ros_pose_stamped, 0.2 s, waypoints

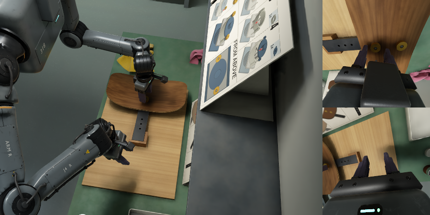R 355 -187 187, 40 11 -91, -6 -99 -14, 44. L 365 162 105, 5 0 -100, 26 96 2, 50. Base. Camera 516 -752 1349, -5 57 -82, 99 15 5
right_pose: {position: {x: 0.3551, y: -0.1866, z: 0.1867}, orientation: {x: -0.977, y: 0.041, z: -0.200, w: 0.063}}
right_gripper: {position: 0.0436}
left_pose: {position: {x: 0.3648, y: 0.1624, z: 0.1054}, orientation: {x: 0.133, y: 0.991, z: 0.005, w: 0.026}}
left_gripper: {position: 0.0496}
base: {forward: 0.0000, left: 0.0000, turn_left: 0.000}

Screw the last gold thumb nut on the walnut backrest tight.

right_pose: {position: {x: 0.3549, y: -0.1866, z: 0.1867}, orientation: {x: -0.977, y: 0.042, z: -0.199, w: 0.063}}
left_pose: {position: {x: 0.3602, y: 0.1652, z: 0.1371}, orientation: {x: 0.051, y: 0.996, z: 0.002, w: 0.071}}
base: {forward: -0.0001, left: 0.0000, turn_left: 0.000}
